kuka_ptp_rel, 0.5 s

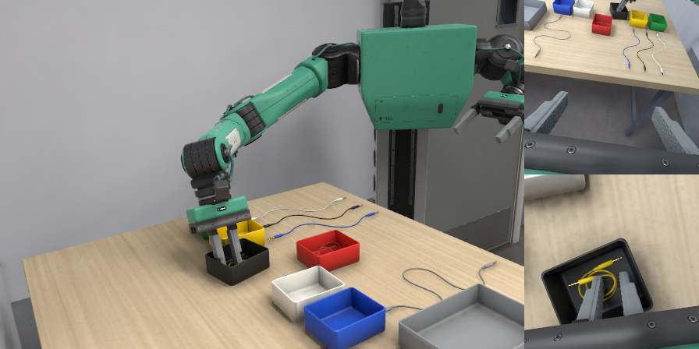R joints 68 38 -52 45 -106 76 -36, 811 -459 19, 30 21 -93, 58 -82 0, 21. L joints 31 43 -28 144 -120 72 13, 445 93 172, 46 -71 -54, -83 -55 0, 110. Torso joints 547. Camera 1638 -281 467, -94 -12 -31, -11 99 -6

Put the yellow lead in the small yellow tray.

R: PTP_REL {A1 0.24, A2 -0.19, A3 -0.27, A4 -0.23, A5 -0.33, A6 0.12, A7 0.05}
R: GRIP(0.0)
L: PTP_REL {A1 0.03, A2 -0.02, A3 -0.01, A4 -0.05, A5 0.02, A6 0.00, A7 -0.02}
